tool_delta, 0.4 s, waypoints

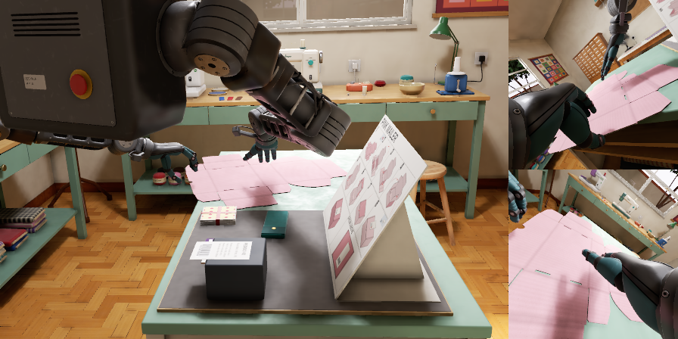R 11 487 1470, 0 100 0, 6 0 100, 36, tips 70 91 82, 25 137 105, 4 148 107, -17 144 99. L -229 491 1515, 42 89 21, -79 47 -40, 46, tips 15 -16 125, 21 -77 125, 4 -78 125, -13 -78 122. Base. Camera 1362, -1 31 95, 100 3 0

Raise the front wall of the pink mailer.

R500500500500500500560t448397541i496469519m500459518r504465522 L500500499499500499501t500500500i500500500m500500500r500500500 B500500500
